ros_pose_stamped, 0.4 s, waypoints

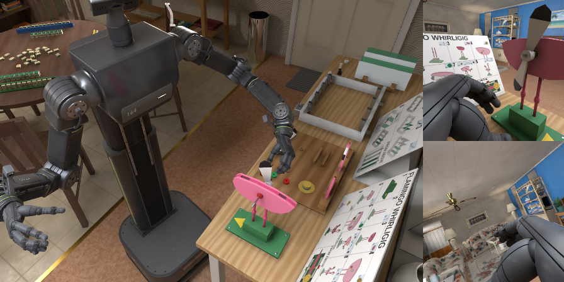R 345 -409 385, 67 70 -24, 73 -58 35, 81, tips 13 -10 103, 18 89 104, 3 90 105, -11 90 102, -24 88 86. L 474 232 150, 1 -74 -67, -96 19 -23, 35, tips 12 -15 104, 20 -63 105, 5 -63 106, -8 -34 55, -18 -33 50. Base. Camera 868 -386 981, -54 47 -70, 69 73 -4
right_pose: {position: {x: 0.3451, y: -0.4089, z: 0.3847}, orientation: {x: -0.654, y: -0.437, z: -0.603, w: 0.135}}
right_gripper: {position: 0.0806}
right_thumb: {thumb_x: 0.0125, thumb_y: -0.0103, thumb_z: 0.1033}
right_index: {index_x: 0.0178, index_y: 0.0890, index_z: 0.1043}
right_middle: {middle_x: 0.0033, middle_y: 0.0896, middle_z: 0.1053}
right_ring: {ring_x: -0.0106, ring_y: 0.0899, ring_z: 0.1022}
right_little: {little_x: -0.0236, little_y: 0.0878, little_z: 0.0858}
left_pose: {position: {x: 0.4736, y: 0.2319, z: 0.1504}, orientation: {x: 0.545, y: -0.734, z: 0.331, w: 0.236}}
left_gripper: {position: 0.0355}
left_thumb: {thumb_x: 0.0121, thumb_y: -0.0151, thumb_z: 0.1044}
left_index: {index_x: 0.0203, index_y: -0.0630, index_z: 0.1054}
left_middle: {middle_x: 0.0051, middle_y: -0.0633, middle_z: 0.1057}
left_ring: {ring_x: -0.0082, ring_y: -0.0338, ring_z: 0.0551}
left_little: {little_x: -0.0181, little_y: -0.0327, little_z: 0.0497}
base: {forward: 0.0000, left: 0.0000, turn_left: 0.000}

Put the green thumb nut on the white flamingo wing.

right_pose: {position: {x: 0.3452, y: -0.4089, z: 0.3846}, orientation: {x: -0.653, y: -0.437, z: -0.603, w: 0.135}}
left_pose: {position: {x: 0.4458, y: 0.2751, z: 0.1054}, orientation: {x: 0.507, y: -0.844, z: 0.145, w: 0.103}}
left_thumb: {thumb_x: 0.0122, thumb_y: -0.0152, thumb_z: 0.1044}
left_ring: {ring_x: -0.0085, ring_y: -0.0332, ring_z: 0.0546}
left_little: {little_x: -0.0176, little_y: -0.0327, little_z: 0.0489}
